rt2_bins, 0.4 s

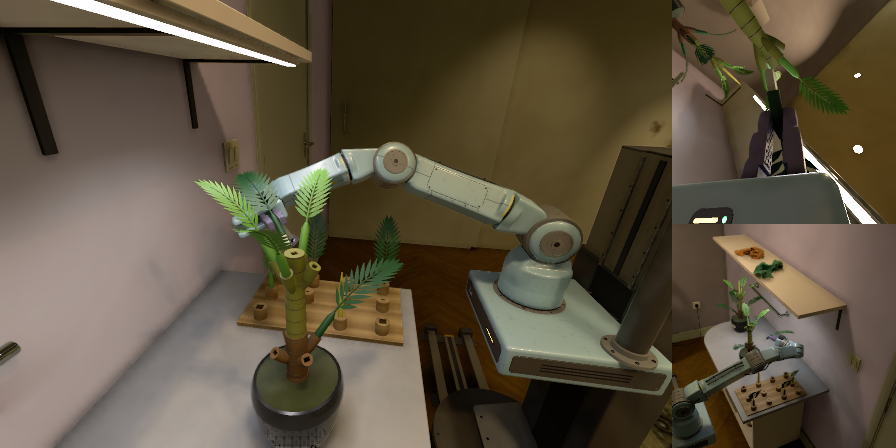R 649 239 1091, -50 85 12, -79 -51 33, 11. Base. Camera 470 763 1313, 13 -91 -38, -99 -15 3

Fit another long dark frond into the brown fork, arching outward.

0 115 158 66 140 101 125 255 128 128 128
